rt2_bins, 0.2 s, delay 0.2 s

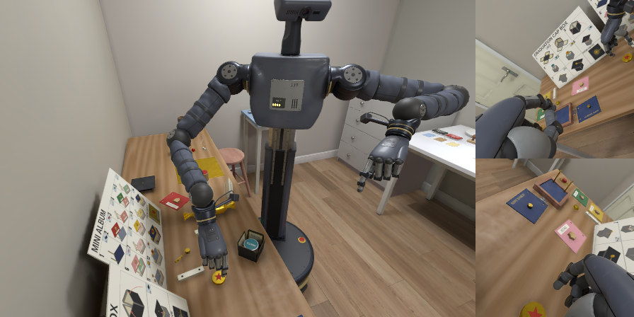R 587 -158 74, 0 0 -100, 84 54 0, 39, tips 15 9 125, 15 83 126, 6 44 74, -10 40 66, -21 40 60. L 453 259 333, 24 4 -97, -75 64 -15, 0, tips 33 -78 95, 29 -110 121, 5 -40 64, -9 -38 59, -21 -38 54. Base. Camera 1036 -13 711, -85 -17 -49, -19 98 0

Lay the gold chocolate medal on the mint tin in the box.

0 129 128 125 128 127 118 151 128 128 128 128 128 128 128 128 128 128 128 128 128 128 128 128 128 128 128 128 128 255 128 128 128 128 128 128 128 128 128 128 128 128 128 128 128 128 128 128
